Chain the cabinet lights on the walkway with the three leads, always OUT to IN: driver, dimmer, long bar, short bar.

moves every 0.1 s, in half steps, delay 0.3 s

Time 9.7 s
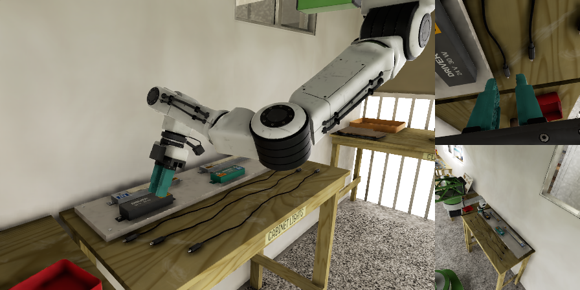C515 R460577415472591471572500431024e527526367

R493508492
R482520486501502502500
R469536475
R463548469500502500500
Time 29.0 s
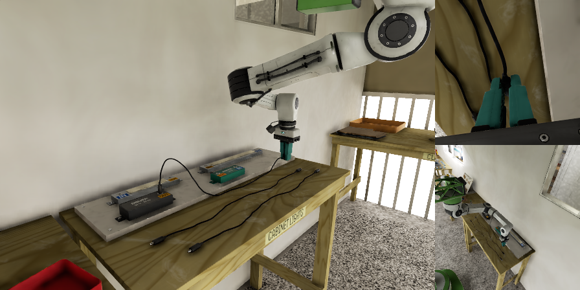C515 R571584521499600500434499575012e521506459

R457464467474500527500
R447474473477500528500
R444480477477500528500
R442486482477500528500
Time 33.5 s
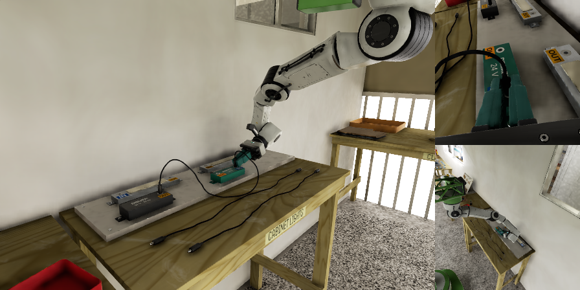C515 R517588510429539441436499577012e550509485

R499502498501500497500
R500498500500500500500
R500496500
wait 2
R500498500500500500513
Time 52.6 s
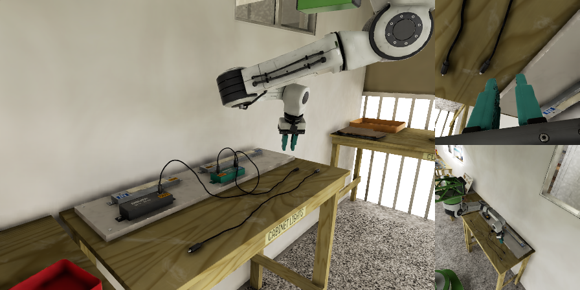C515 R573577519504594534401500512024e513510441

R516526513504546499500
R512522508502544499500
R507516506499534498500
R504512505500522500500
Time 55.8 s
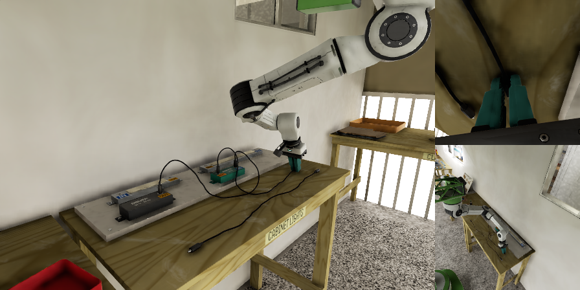C515 R585600529524593526429499571012e522517453

R512452498495520532500
R515442499496520534500e526432563
R512438504496520534500e533428564
R499440515496522534500e535432557
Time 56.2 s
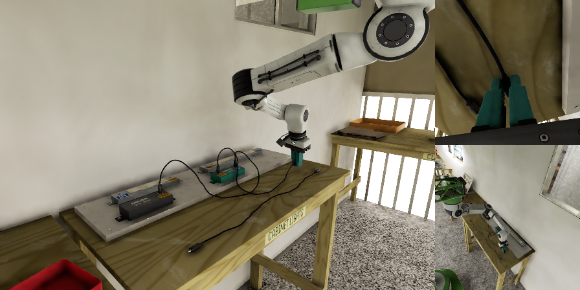C515 R586592529506597522442486580012e525506464

R482446526495522532500e536440548
R469456536496520534500e532448539
R460468541496520534500e533456535
R456478541496520534500e536464533
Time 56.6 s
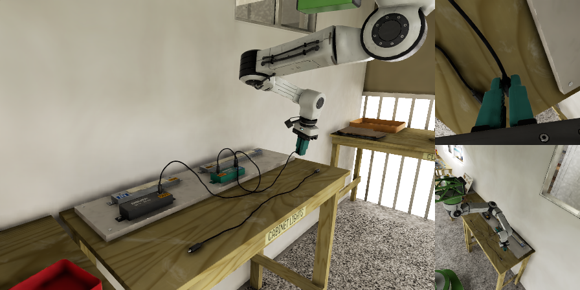C515 R587580531488597519458477588012e532491476

R454482541496520534500e535470529
R454486541498522533500e533474526
R454490541498522533500
R455492539496522534500
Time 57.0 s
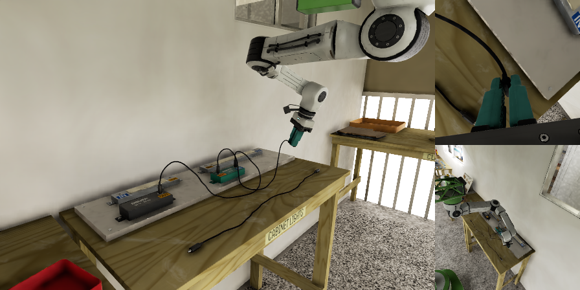C515 R578574539467592519478472593012e539483483

R455494539496520534500
R455498539498520533500
R455500539498520533500
R457502538498522533500e532500518
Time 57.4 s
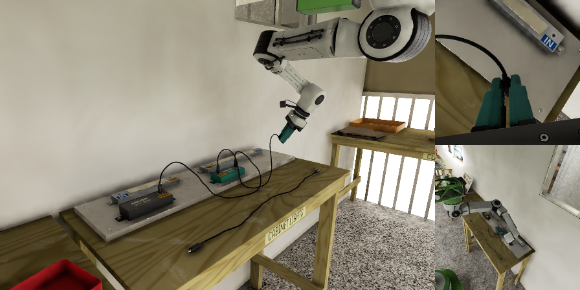C515 R568572548449583524500473596012e546480488

R457506538496522534500e532502518
R456508536496520534500
R459510533498520533500e523526510
R464510529498522533500e506538500
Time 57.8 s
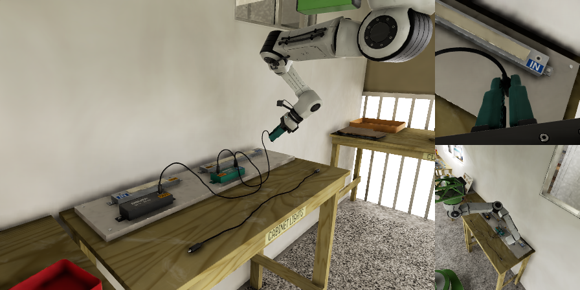C515 R558573556434569531521478595012e552481492

R469510525496522534500e500546496
R476510520497520531500e511538502
R485510516498518529500e514534503
R490506512498514522500e506524498
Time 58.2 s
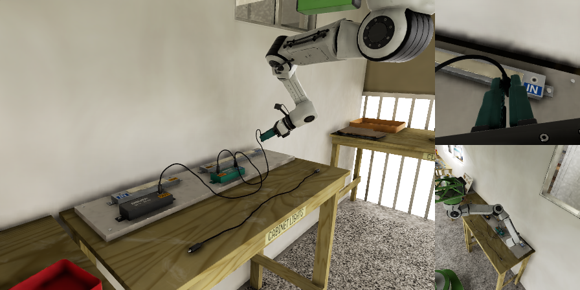C515 R549575563425553540540488591012e555488493

R490506508498510516500e500520496
hold
hold
hold
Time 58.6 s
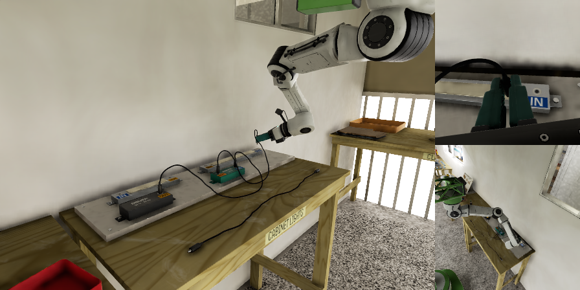C515 R546577567421539548552499586012e557494493

hold
hold
hold
hold
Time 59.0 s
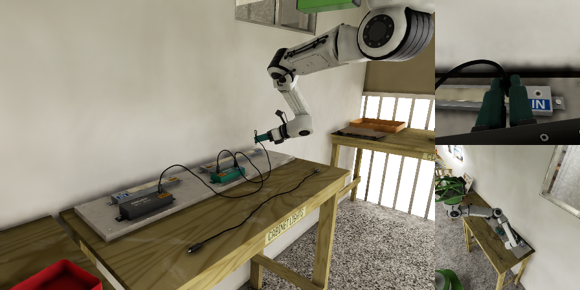C515 R546577567421537549553500585012e557494493

hold
hold
hold
hold
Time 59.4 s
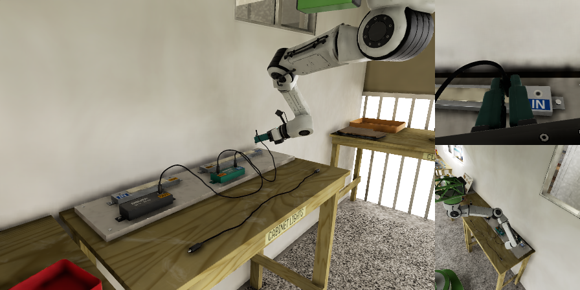C515 R546577567421538549553500585012e557494493

hold
hold
R501502515
R503506531
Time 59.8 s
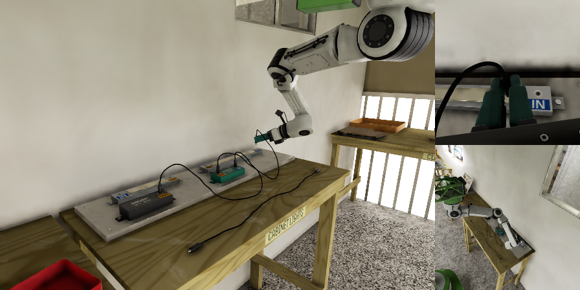C515 R546577567421538549553500585012e557494493

R503514548
R504522556
R504528544
R505532524
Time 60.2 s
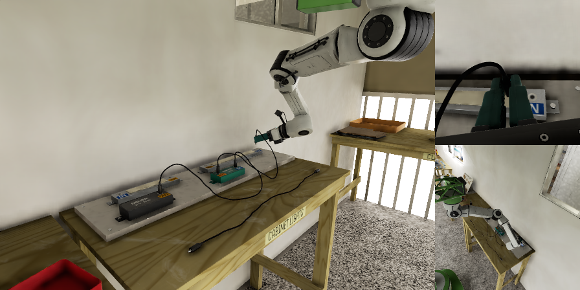C515 R546579573421538549552500585012e561498494

R502528510
R501522504
R500518500
R501516497499500498500
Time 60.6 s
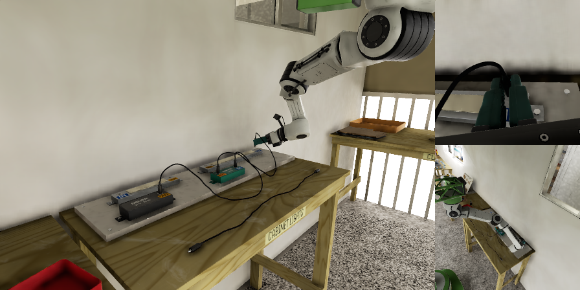C515 R546585579421538549553500585012e569506494

R503514497
R503516497499500496500
R504522494496500495500
R504526494
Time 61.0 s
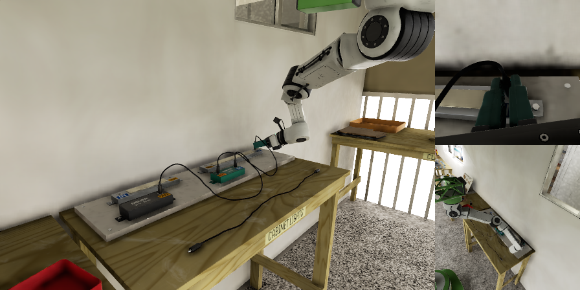C515 R546588579421538549553500585012e571508494

R505532492495500493500
R507534491
R507532491
R507528491493500492500
